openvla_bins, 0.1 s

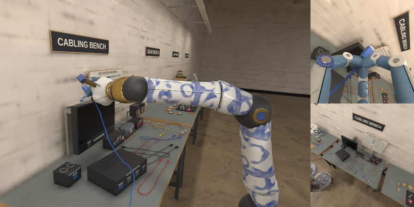R -237 -40 679, -73 -1 68, 53 -64 56, 0, tips 0 -8 134, 4 3 132, -8 7 135. Base. Camera 702, 6 -97 -24

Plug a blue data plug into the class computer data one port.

140 143 128 125 128 125 48 128 128 128 128 128 128 128 128 128 128 128 128
